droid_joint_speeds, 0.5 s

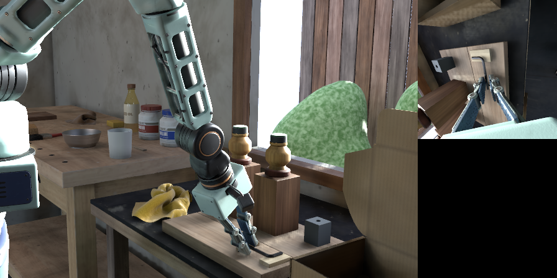R joints 54 50 30 124 134 8 77, 497 -106 856, 47 24 -85, -79 -31 -53, 13. Torso joints 427. Base. Camera 37 -978 1260, 39 90 -19, 92 -39 1

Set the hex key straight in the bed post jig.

[0.51, -0.18, 0.50, 0.15, -0.14, -0.33, 0.06, 0.61, 0.000, 0.000, 0.000, 0.000]
